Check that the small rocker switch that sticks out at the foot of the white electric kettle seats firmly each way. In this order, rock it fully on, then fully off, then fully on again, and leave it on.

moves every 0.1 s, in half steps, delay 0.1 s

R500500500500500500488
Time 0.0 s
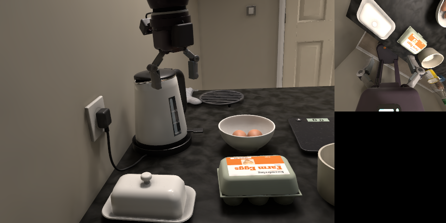C521 R499537386500600500583499556070e510488364

R503500514500496500500
R507500533502488502500
R512500563504480504500
R519500591505472506500
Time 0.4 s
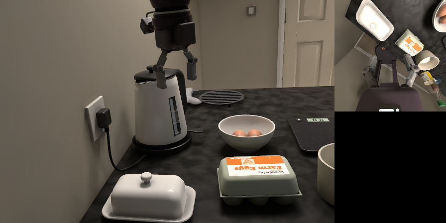C521 R500537391500600501580499561058e511488367

R523500608507464505500
R524500618507460505500
R524498620507458507500
R522498618505458508500
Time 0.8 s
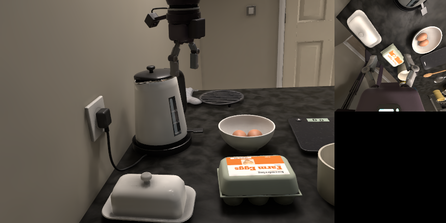C521 R505537415494600504560500580058e516488386

R523498614505458508500
R521498613505458510500
R518498603505460510500
R517498591503466508500
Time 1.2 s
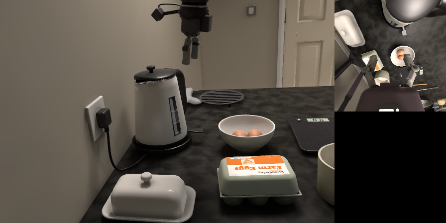C521 R510537439486599504533500595058e523488411

R515498571503472506500
R513498553502478504500
R507498533502486502500
R504498522500492502500
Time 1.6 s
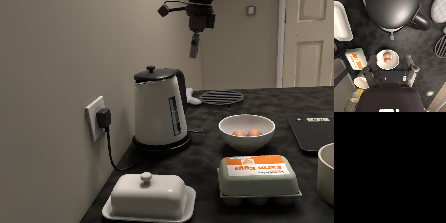C521 R512536454482598502514500599058e528488427

R501500510500496502500
R500500504
hold
hold
hold
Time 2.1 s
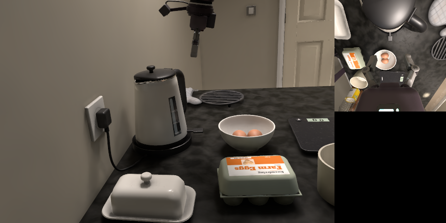C521 R513536456481598502511500599058e529489430

R500504500
R500514500e500514500
R500526500e500526500
R500536500e500536500
R500544500e498542500
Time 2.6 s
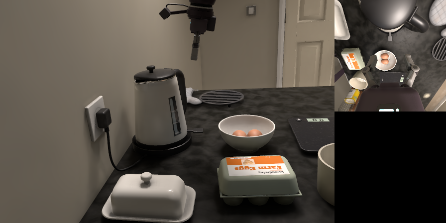C521 R513539456481598502511500599058e529491430

R500552500e498544500
R500558500e496544500
R500558500e498544500
R500558500e498544500
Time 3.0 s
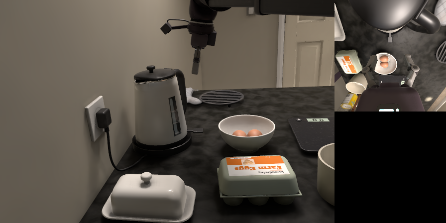C521 R513549456482598502511500599058e528501430

R500558500e500544500
R500556500e500544500
R500556500e500544500
R500556500e500544500
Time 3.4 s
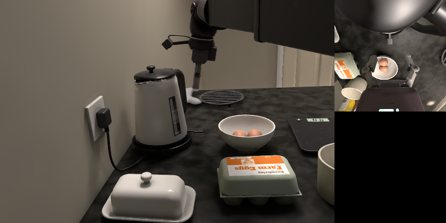C521 R513559456482598502511500599058e528511430

R500558500e500544500
R500558500e500544500
R500556500e500544500
R500558500e500544500
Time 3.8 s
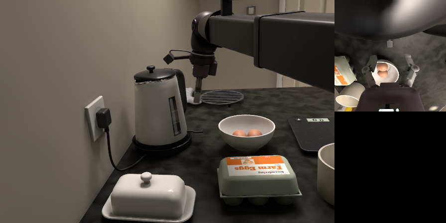C521 R513569456482598502511500599058e528521430

R500556500e500544500
R500558500e500544500
R500556500e500544500
R500558500e500544502
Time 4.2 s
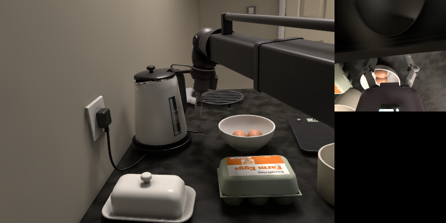C521 R513579456482598502511500599058e528531430

R500556500e500544502
R500554500e500544502
R500546502e502544500
R500534500e502536500
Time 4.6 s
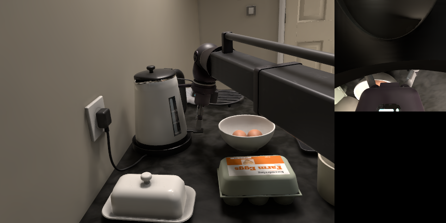C521 R513589456482598502511500599058e528541430

R500520500e502520500
hold
hold
R500498500500500500488
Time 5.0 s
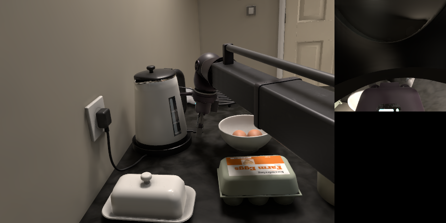C521 R513594456481598502511500599058e529546430

R500500496500502498500
R497500494500504498466
R497500494
hold
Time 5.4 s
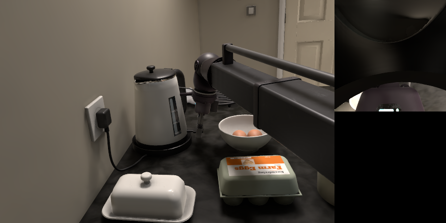C521 R512594455482598502512500599038e528546430

hold
R500500498500500500495
hold
hold
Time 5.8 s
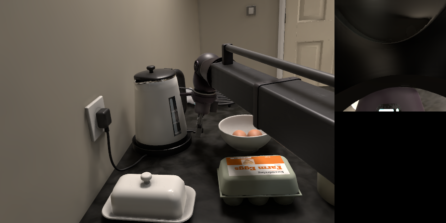C521 R512594455482598503513500599025e528546429

hold
R500502500
R500510500e500510500
R500518500e500516500
R500516500e500514500
hold
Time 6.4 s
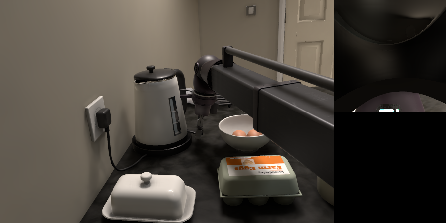C521 R512596455481598503514499599025e528548429

hold
hold
R502496498
R502488498e502488500
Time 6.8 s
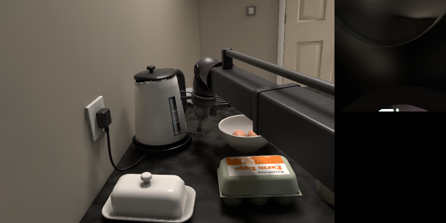C521 R512597455481598503513500599025e528549429

R502482498e502482500
R500484500e502486500
hold
R500500500
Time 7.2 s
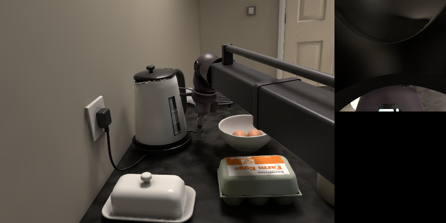C521 R512594455482598502513500599025e528546429

hold
hold
hold
R500502498
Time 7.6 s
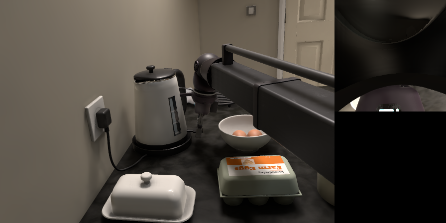C521 R512594455482598503513500599025e528546429

R500512498e500512500
R500518500e500518502
R500514500
hold
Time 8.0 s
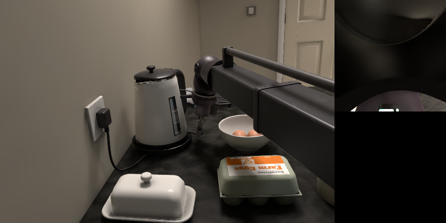C521 R512596455481598503513499599025e528548429

hold
R502498498500500500537
hold
hold
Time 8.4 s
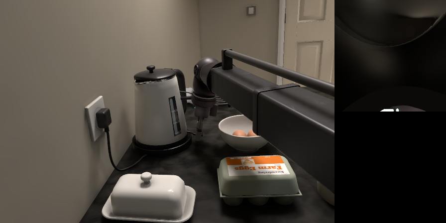C521 R512597455481598503514500599025e528549429

hold
hold
hold
hold
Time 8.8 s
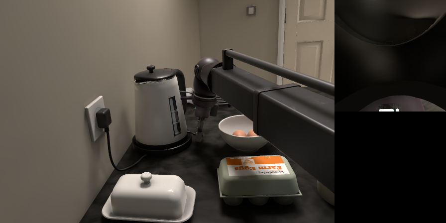C521 R512597455481598503513500599062e528549429

hold
R500498500
R500486500e500488502
R500470500e500472502
R500456500e500460502
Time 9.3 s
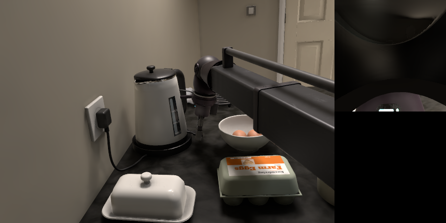C521 R512595455481598503513500599062e528548429

R500446500e502454502
R500440500e504454502
R500444500e502456502
R500442500e500456502
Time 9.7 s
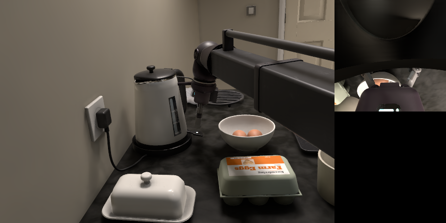C521 R512585455480598503513500599062e528538429

R500444500e500456502
R500450500e498456502
R500466500e496464502
hold
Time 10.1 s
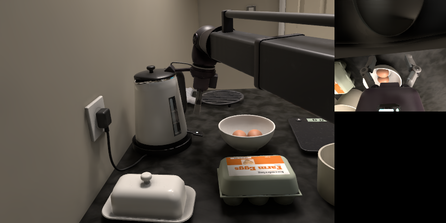C521 R512575455481598503513500599062e528528429

hold
hold
hold
hold
R514498499500500500508
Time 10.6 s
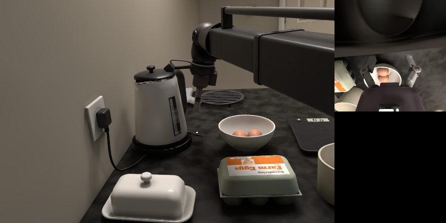C521 R512574455481598503513500599062e528526429

R534498497
R560500494
R575500491498498500500
R575500491
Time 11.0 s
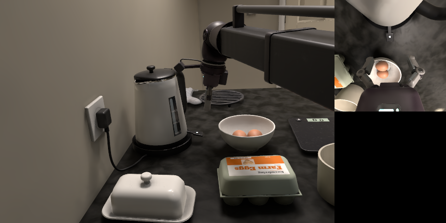C521 R521574454481598503513500599070e534526428

R564498492500500500500
R544498496
R526500497
R512502499
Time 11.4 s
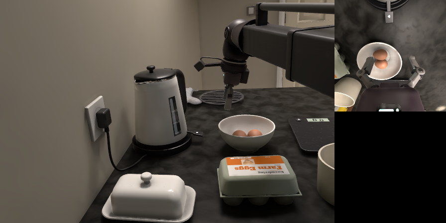C521 R533574452481598502513500599070e546526427

hold
R500500500
hold
hold
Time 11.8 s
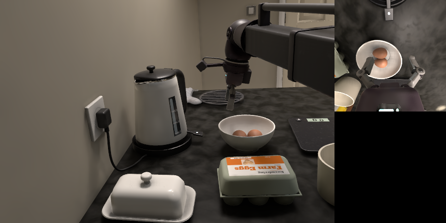C521 R534574452481598502513500599070e548526426

hold
hold
hold
hold
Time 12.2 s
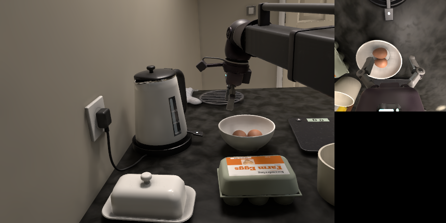C521 R534574452481598502513500599070e548526426

hold
hold
hold
hold
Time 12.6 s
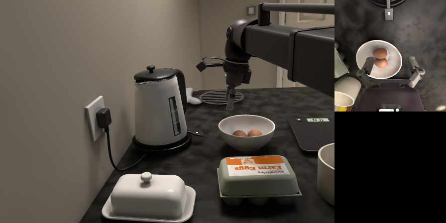C521 R534574452481598502513500599070e548526426

done
